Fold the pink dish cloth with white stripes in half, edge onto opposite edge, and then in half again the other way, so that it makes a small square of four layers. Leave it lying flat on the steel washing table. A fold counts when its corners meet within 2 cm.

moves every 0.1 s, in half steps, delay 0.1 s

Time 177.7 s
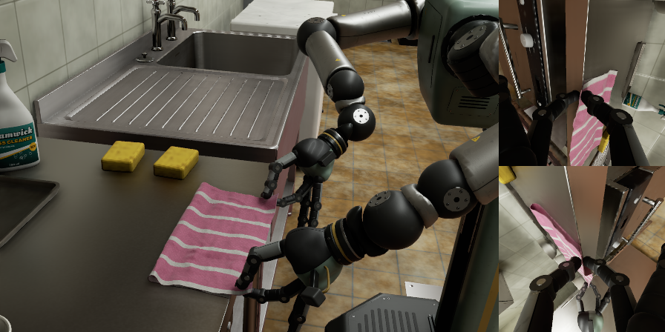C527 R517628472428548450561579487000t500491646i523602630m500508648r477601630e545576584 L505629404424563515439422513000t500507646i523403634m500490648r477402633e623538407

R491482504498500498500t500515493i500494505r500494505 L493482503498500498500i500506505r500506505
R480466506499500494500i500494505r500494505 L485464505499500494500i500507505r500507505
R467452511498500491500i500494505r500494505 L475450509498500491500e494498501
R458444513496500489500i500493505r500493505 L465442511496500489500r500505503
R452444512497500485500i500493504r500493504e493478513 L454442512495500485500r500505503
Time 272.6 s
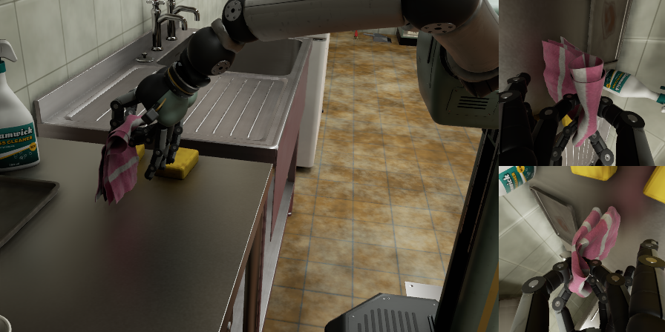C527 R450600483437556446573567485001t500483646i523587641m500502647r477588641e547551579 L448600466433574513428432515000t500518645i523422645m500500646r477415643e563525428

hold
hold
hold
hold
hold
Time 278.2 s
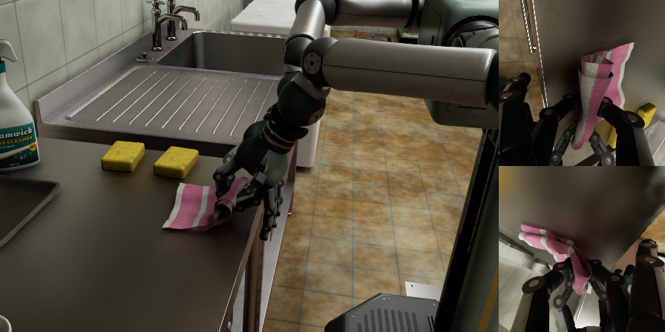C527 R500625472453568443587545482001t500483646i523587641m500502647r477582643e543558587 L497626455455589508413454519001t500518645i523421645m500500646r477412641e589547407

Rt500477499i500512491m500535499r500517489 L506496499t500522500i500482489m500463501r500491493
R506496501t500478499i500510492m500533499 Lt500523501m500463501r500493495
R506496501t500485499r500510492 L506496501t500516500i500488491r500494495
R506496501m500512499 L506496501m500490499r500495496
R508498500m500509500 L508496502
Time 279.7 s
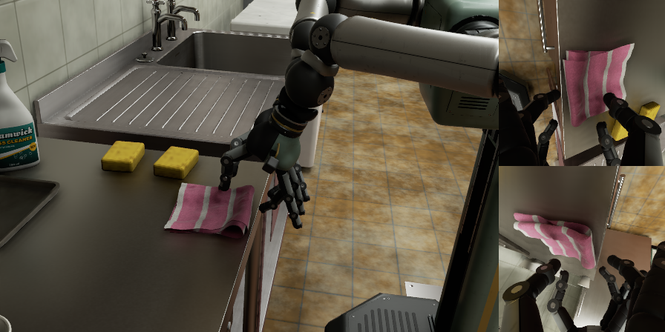C527 R507617470460571442591536481066t500460645i523601631m500544647r477603629e544555587 L504618454463593506409463520062t500541645i523397629m500461646r477398629e590545407

R492454506495500476500 L491456502493500478500
R488470510494500480500 L476472499487498483500
R485486513495500485500 L465490492482498488500
R484496517497500487500 L458500486477498491500
R484498517498500489500 L454504484477496495500
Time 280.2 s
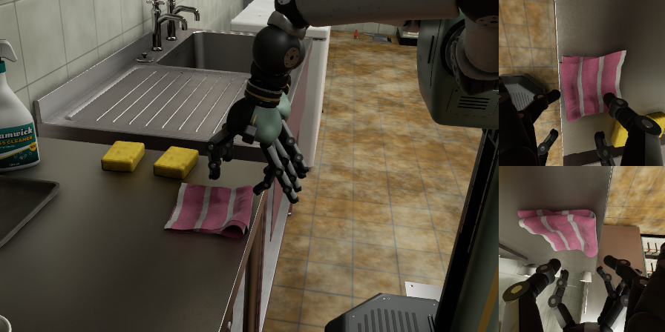C527 R504610473474574439596517479062t500460645i523602629m500540647r477603629e543553590 L497611451480598492404482522062t500541645i523397629m500461646r477398629e575518425

R485498519498500489500 L454506484477496495500
R485500519496500489500 L455506482475496494500
R483500519496500489500 L456506484475498494500
R483500519498500489500 L458506486477498495500e435508559
R488500516498500491500 L466504488480498496500e448520541
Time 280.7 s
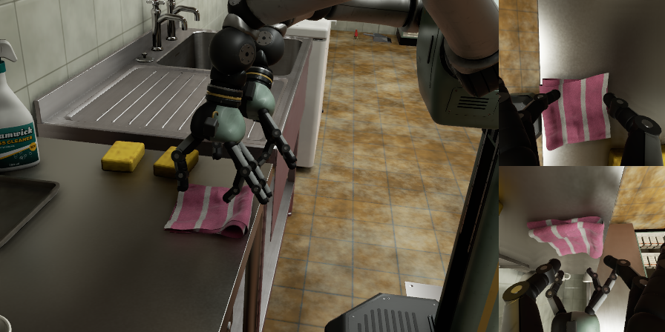C527 R499610478481576437598507479062t500460645i523602629m500540647r477603629e543555592 L484613446486594469403493522062t500541645i523397629m500461646r477398629e557514443

R494500509499500494500 L478502489486498497500e463518529
R499498506 L491498494e480510516
hold
hold
hold
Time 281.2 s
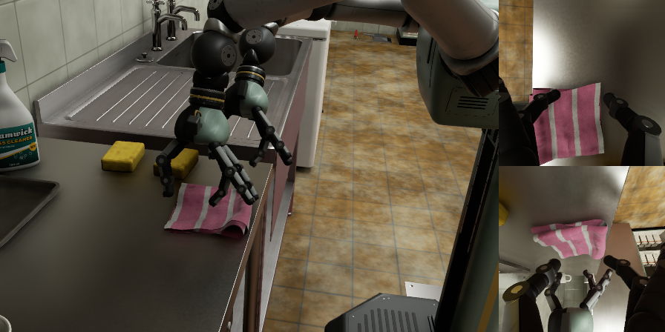C527 R497610479484576437598504479062t500460645i523602629m500540647r477603629e543555593 L481613444488592463402496521062t500541645i523397629m500461646r477398629e552516446

hold
hold
R502498500 L502498502
hold
hold
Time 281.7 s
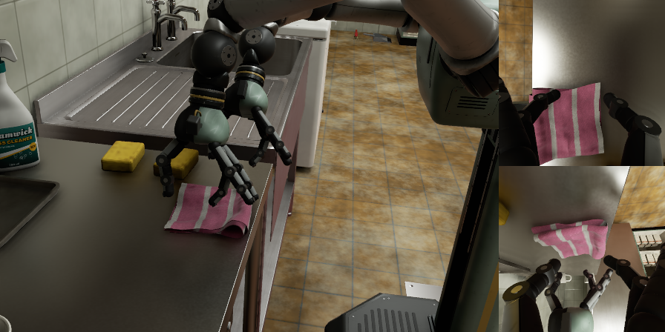C527 R497610479484576437598504479062t500460645i523602629m500540647r477603629e543555593 L480613444488592463402496521062t500541645i523397629m500461646r477398629e552516446

hold
R502498502 L500498498506500499500
L495500495513500497500
L492502492522500495500
L488502489528500492500
L486502489531502491500
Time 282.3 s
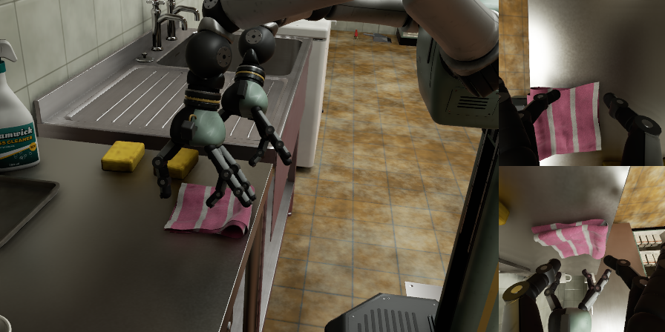C527 R497610479484576437598504479062t500460645i523602629m500540647r477603629e543555592 L479614443490596472402496520062t500541645i523397629m500461646r477398629e553517444

L486502489533502491500
L488502489533502491500
L488502489530500492500
L488504489530500492500
L488506489532502493500
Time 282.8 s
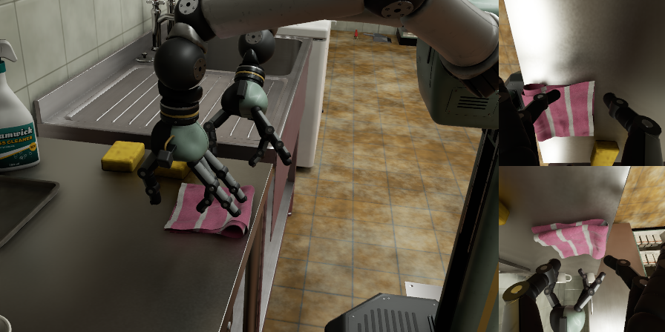C527 R497610479484576437598504479062t500460645i523602629m500540647r477603629e543555592 L474616440499600505402498520062t500541645i523397629m500461646r477398629e549525442

L488506489532502493500
L488506489531500491500
L488506491531500491500
L489504493530500492500e464558525
L493502494526500494500e483546504
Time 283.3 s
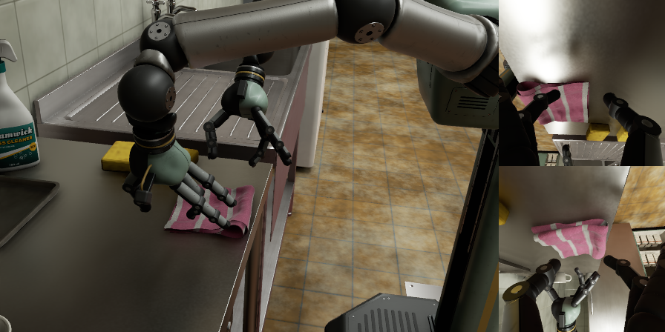C527 R497610479484576437598504479062t500460645i523602629m500540647r477603629e543555592 L470618437507594535402500520062t500541645i523397629m500461646r477398629e539538448

L497500493519500496500e500530484
L499500496515500497500e510520472
L502498498511500498500e510516474
L504498501506500499500e509516479
Le503514486
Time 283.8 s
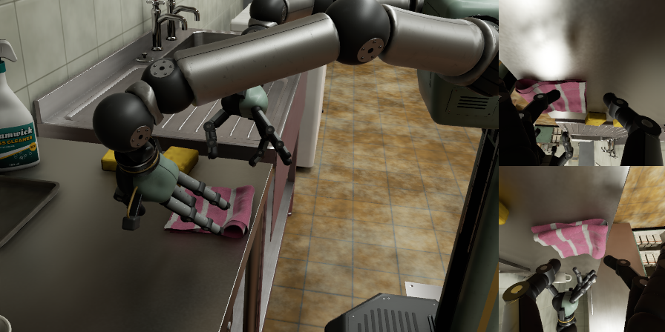C527 R497610479484576437598504479062t500460645i523602629m500540647r477603629e543555593 L469618435511587548402501521062t500541645i523397629m500461646r477398629e542541443

hold
hold
hold
L503496503
hold
L505496503
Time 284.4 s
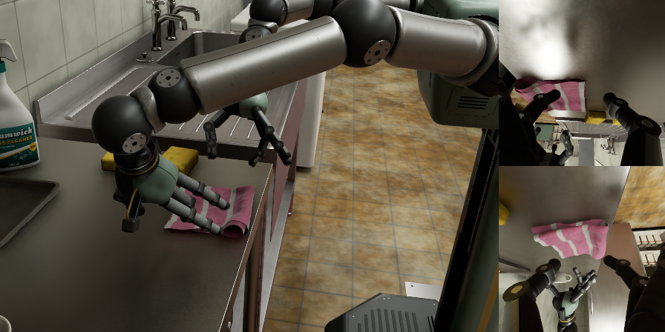C527 R497610479484576437598504479062t500460645i523602629m500540647r477603629e543555593 L468618435511586549402500521062t500541645i523397629m500461646r477398629e542541442

hold
L503496503
L503496503
hold
R500498500t500498500m500501499
R490502492500494498500t500494500m500505499
R477504483501488496500t500491500m500508500
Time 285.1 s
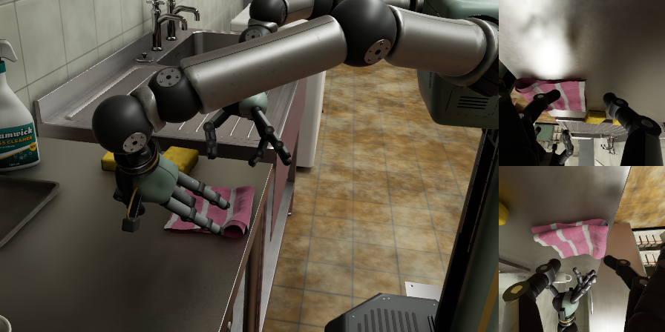C527 R497610479484576437598504479062t500460645i523602629m500539647r477603629e543555592 L468618435511586549402500521062t500541645i523397629m500461646r477398629e542541442

R470506477501486494500t500489500m500510500
R474504478501488496500t500492500e525470428
R486500489500492498500e518464457
R497496503500496500500
hold
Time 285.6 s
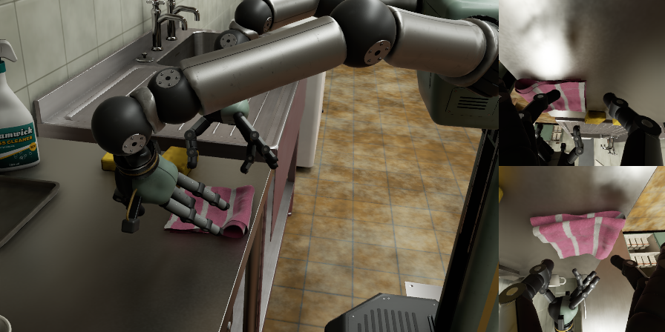C527 R490612473494577437600500490083t500449645i523602629m500550647r477603629e547549578 L468618435511586549402500521062t500541645i523397629m500461646r477398629e542540442

R503500505
hold
R502506498
R500516500498502502500
R498524500494502501500
